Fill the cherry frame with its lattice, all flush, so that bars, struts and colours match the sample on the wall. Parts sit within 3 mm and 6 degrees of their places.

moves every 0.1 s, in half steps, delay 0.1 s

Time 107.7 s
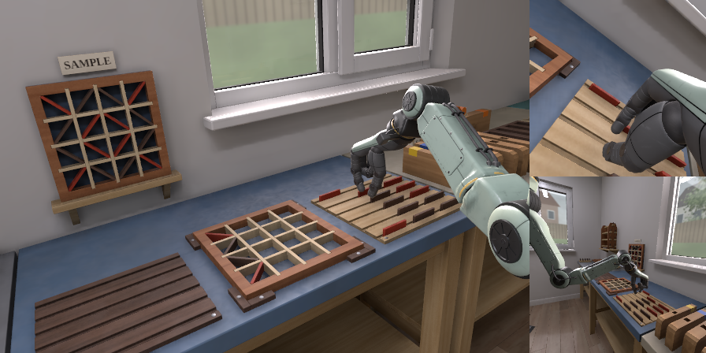C521 R559598465495600504453494588005t520538649i521573650m508552590r487548579e588571358

R542512539503512499500
R523512523
R508506508
R502500501
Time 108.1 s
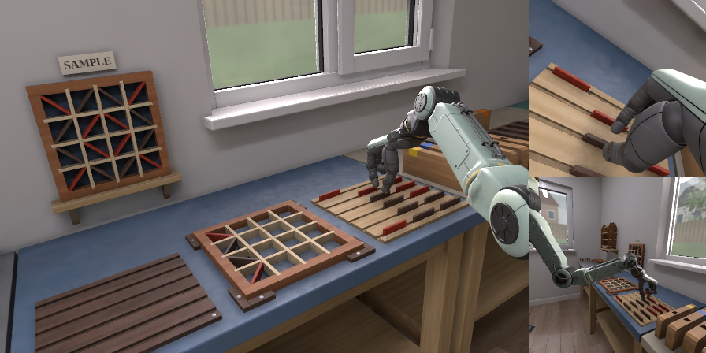C521 R568600475495600505461493592005t520538649i521573650m508552590r487548579e590569363

hold
hold
R500514500
R500526500498500499500t500502500
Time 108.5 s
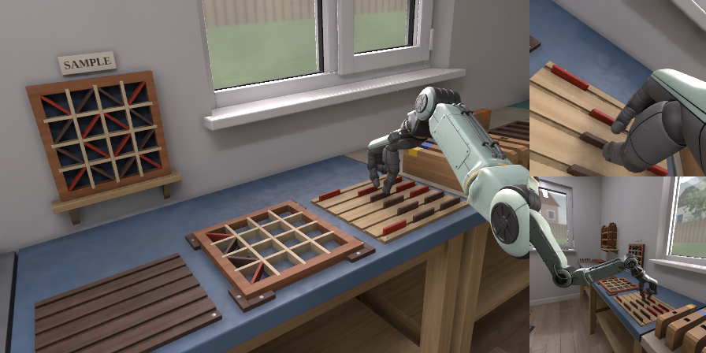C521 R569601475495600506461493592005t520538649i521573650m508552590r487548579e590569363

R500526500t500506500i501496501
R500518500
Rt500506500i501495500
Rt500505500i501494500
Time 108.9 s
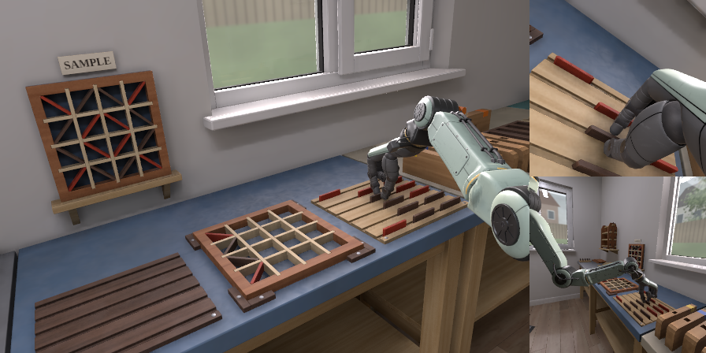C521 R569606475496600505461494592000t520544649i522570651m508552590r487548579e590569362

R500502500t499505500i500494500
R500500500t500503499i500497499
R500494500t501507497i501493497m500500498r500500499
R500482500t501512495i502489495m500499496r500500496
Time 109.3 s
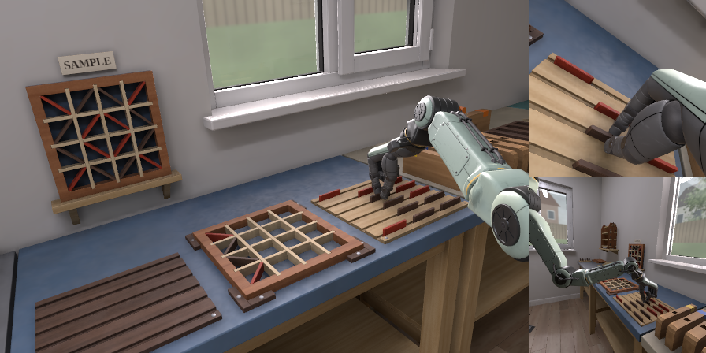C521 R569605475496600505461494592000t519545649i522568651m508552590r487548579e590569362

R500468500t501513495i502487495
R496462498t501513496i502487495m500500496r500500496
R477468492500492500500m500500496r500500497
R453480487500484500500m500500496r500500497
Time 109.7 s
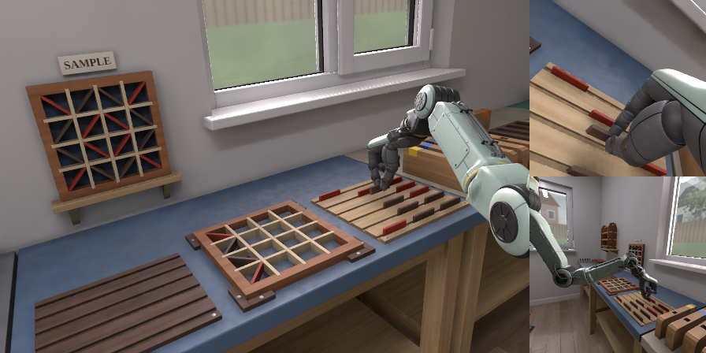C521 R568599475496600505460494592000t519546648i522567650m508552585r487549575e590569363

R431488479500480500500m500500496r500501497
R414494472498478499500
R407496469498478499500m500500496r500501497
R407496469499478502500
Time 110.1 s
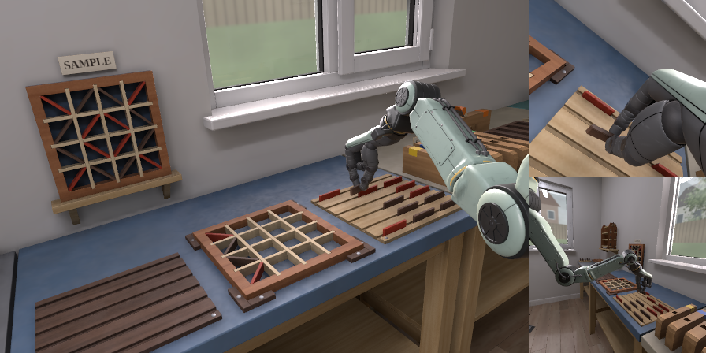C521 R552596470496600504446494584000t519547648i522567650m508552580r487549571e586568364

R407498469499476502500m500501497r500501497
R407500469499476502500
R407500469499478502500
R408500470500478500500t502512496m500501498r500501499
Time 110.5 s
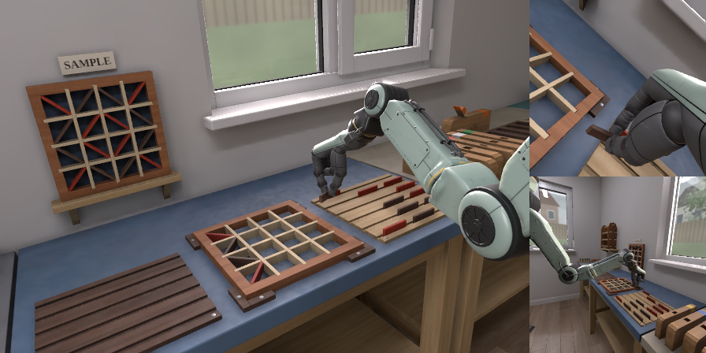C521 R528596462495600503431494572000t519547648i522567650m508553577r487551568e578568363

R408502472500478500500
R406502471501478503500
R407504469499476502500
R408504470499476502500
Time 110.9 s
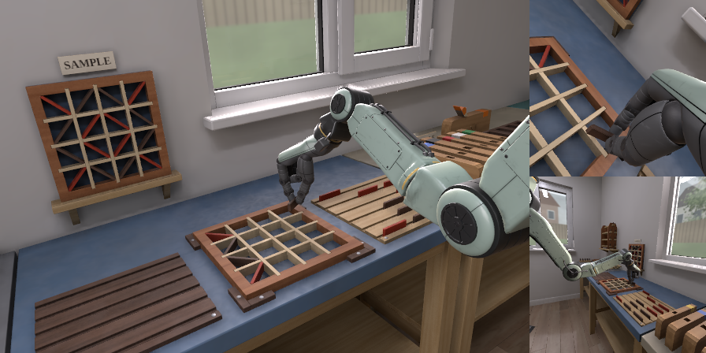C521 R510597456494600502421494561000t519547648i522567650m508554576r487551567e572566364

R408504470501478503500
R408508470499478502500
R414508472499478502500
R428510476499482502500
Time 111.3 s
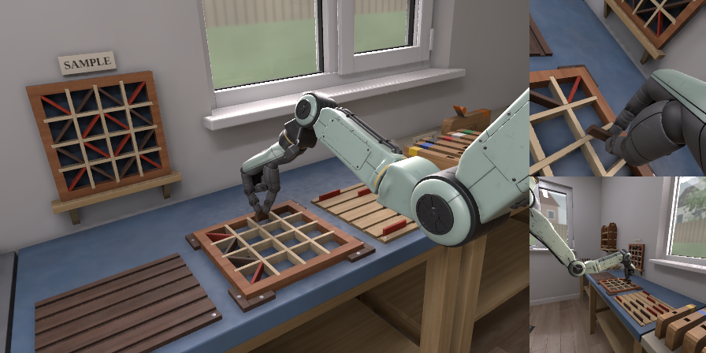C521 R489598450494600500411495545000t519547648i522567650m508554575r487551567e564562367

R449512483502488501500
R472510490502494501500
R488504497
R496500498
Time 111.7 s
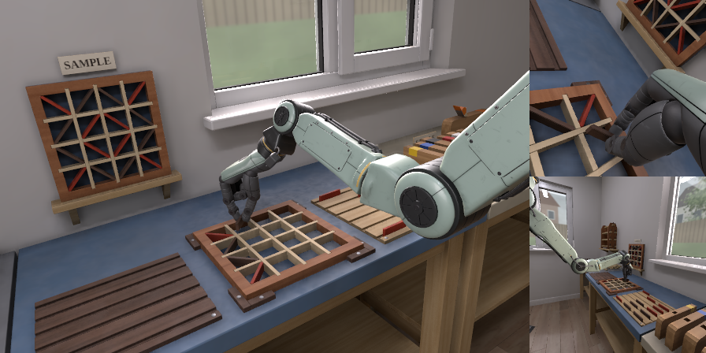C521 R479601447494600500408494538000t519547648i522567650m508554575r487551567e558559368

hold
hold
R504502502507500499500
R504504502513498495500
R503506499513498495500
